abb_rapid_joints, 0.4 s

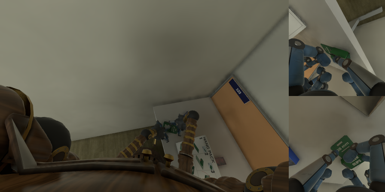R joints 38 -11 -27 97 3 -89 -102, 457 -227 50, 0 15 -99, -1 99 15, 19, tips 0 -4 181, 34 0 132, 0 34 132, -34 0 132. L joints -10 -20 -21 91 23 -33 -42, 401 -125 38, 41 -58 -70, -41 57 -71, 10, tips 0 -5 176, 34 0 132, 0 -34 132, -34 0 132. Torso joints 691. Base. Camera 99 13 1089, 51 10 -85, 20 -98 0
T_ROB_R: MoveAbsJ [37.9,-11.1,-27.3,97.1,3.3,-88.9,-101.5], vmax, fine, tool0;
T_ROB_R: g_MoveTo 18.8;
T_ROB_R: Set_thumb [0.0,-4.2,181.2];
T_ROB_R: Set_index [34.1,0.1,132.0];
T_ROB_R: Set_middle [0.0,34.2,132.0];
T_ROB_R: Set_ring [-33.9,0.2,132.0];
T_ROB_L: MoveAbsJ [-9.7,-19.8,-21.3,90.5,22.8,-32.7,-42.3], vmax, fine, tool0;
T_ROB_L: g_MoveTo 9.5;
T_ROB_L: Set_thumb [0.0,-4.7,175.8];
T_ROB_L: Set_index [34.4,0.1,131.9];
T_ROB_L: Set_middle [0.3,-33.8,132.2];
T_ROB_L: Set_ring [-34.5,-0.1,132.0];
Set_torso [691.2];
Set_base [0.0,0.0,0.0];

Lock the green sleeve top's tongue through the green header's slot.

T_ROB_R: MoveAbsJ [36.1,-11.7,-27.8,96.8,-5.2,-86.7,-97.8], vmax, fine, tool0;
T_ROB_R: g_MoveTo 14.8;
T_ROB_R: Set_thumb [0.0,0.2,178.5];
T_ROB_R: Set_index [34.1,0.3,131.7];
T_ROB_R: Set_middle [-0.2,33.5,132.8];
T_ROB_R: Set_ring [-34.0,0.2,131.9];
T_ROB_L: MoveAbsJ [-9.6,-19.5,-21.3,89.9,22.7,-32.6,-42.2], vmax, fine, tool0;
T_ROB_L: g_MoveTo 24.9;
T_ROB_L: Set_thumb [0.0,11.4,184.4];
T_ROB_L: Set_index [34.1,-0.1,132.4];
T_ROB_L: Set_middle [0.3,-33.9,132.1];
T_ROB_L: Set_ring [-33.9,-0.1,131.6];
Set_base [-0.1,0.1,0.0];
